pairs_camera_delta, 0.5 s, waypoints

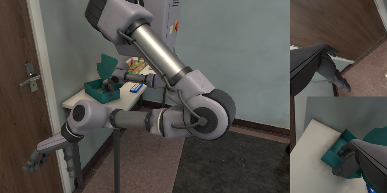R -229 -10 1258, -5 89 45, -74 -34 58, 34, tips 15 23 124, 23 71 125, 5 71 125, -13 71 122, -33 72 109. L -274 223 607, -12 98 14, 96 15 -24, 96, tips 15 12 123, 26 -105 124, 5 -106 125, -16 -106 122, -40 -102 103. Base. Camera 624, 5 -89 -45

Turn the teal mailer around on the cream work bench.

R: position x=+0 y=+0 z=+0 rotation rx=+0.0 ry=+0.0 rz=+0.1 grip=-12 thumb thumb_x=+0 thumb_y=+5 thumb_z=+0 index index_x=-1 index_y=-8 index_z=+0 middle middle_x=+0 middle_y=-7 middle_z=+0 ring ring_x=+0 ring_y=-7 ring_z=+0 little little_x=+1 little_y=-7 little_z=+0 | L: position x=+0 y=+0 z=+0 | base forward=+0 left=+0 turn_left=+0.0
